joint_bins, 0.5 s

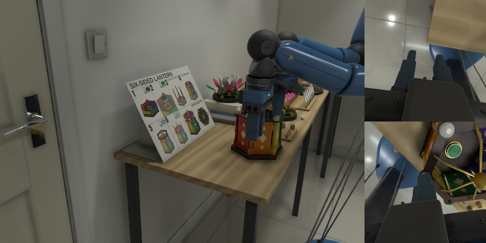R joints -50 10 97 0 -106 -10, 343 100 177, 1 0 -100, 87 -50 1, 0. L joints 31 -8 119 0 -111 -31, 334 368 192, 1 0 -100, 0 -100 0, 31. Torso joints 832. Base. Camera 125 1092 489, 48 -81 -34, -86 -51 0

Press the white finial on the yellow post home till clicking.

128 128 143 128 114 129 1 128 126 130 128 128 128 84 128 128 128 128
